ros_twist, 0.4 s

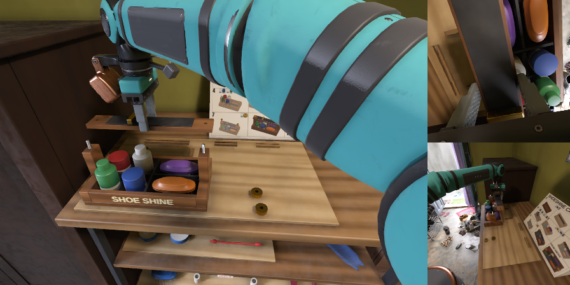R 491 713 983, 0 0 -100, -95 -30 0, 51. Camera 98 366 1245, 77 32 -55, 38 -92 -1

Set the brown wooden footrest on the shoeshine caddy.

twist: {linear: {x: -0.047, y: -0.015, z: -0.003}, angular: {x: 0.00, y: 0.00, z: 0.00}}
gripper: {position: 0.041}
